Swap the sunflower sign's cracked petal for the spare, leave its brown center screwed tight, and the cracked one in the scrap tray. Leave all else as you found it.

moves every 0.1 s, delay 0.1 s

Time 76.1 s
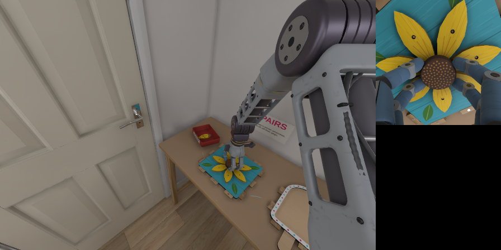C537 R554647366500600500515500401042t519471646i518529646m482529646r482471647e552505315 E515537

R500500500500487500500t500499500i500501500m500501500r500499500
R500500500500474500500t500497500i500503500m500504500r500497500
R500500500500459500500t500496500i500504500m500505500r500496500
R500500500500448500500
R500500500500443500500t500498500i500503500r500497500
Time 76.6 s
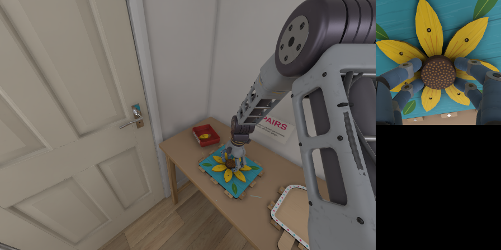C537 R554647367500600500559500419049t519467646i518532646m482533646r482467647e552505315 E515537

R500500500500441500500
R500500500500441500500t500499500
R500500500500441500500
R500500500500441500500
R500500500500441500500
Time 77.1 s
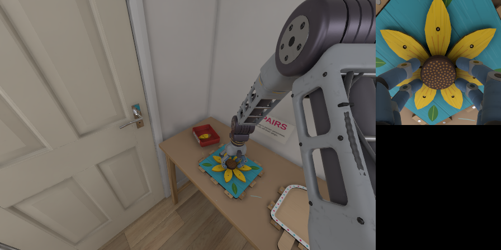C537 R554647367500600500599500516053t519466646i518534646m482535646r482465647e552505315 E515537

R500500500500441500500
R500500500500441500500
R500500500500441500500
R500500500500441500500
R500500500500441500500
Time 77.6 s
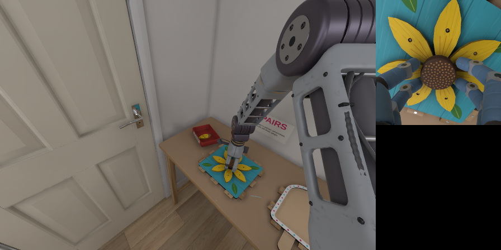C537 R554647366500600500529500596053t519466646i518534646m482535646r482465647e553505315 E515537

R500500500500443499500
R500500500500449499500
R500499500500458500500
R500499500500475500500
R500500500
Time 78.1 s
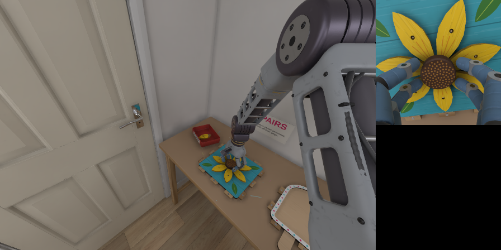C537 R554647367500600500442500582053t519466646i518534646m482535646r482465647e552505315 E515537

hold
hold
Rt499501500i500499500m500499500r500502500
Rt499504500i500495500m500495500r500505500
R500501500
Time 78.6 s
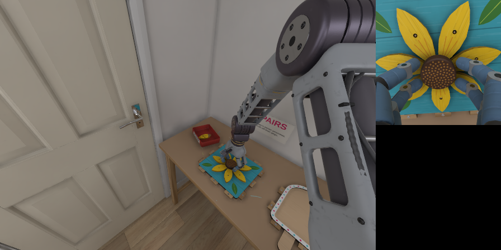C537 R554647367500600500440500580052t518466646i518534646m482534646r482466647e552505315 E515537

R500501500499503500500t500504500m500495500r500505500
R500501500499512500500t500504500i500495500m500495500r500505500
R500500500500524500500
R500500500500539500500t500506499i500490498m500490498r500510498
R500500500500551500500t500519494i500472490m500472490r500528489
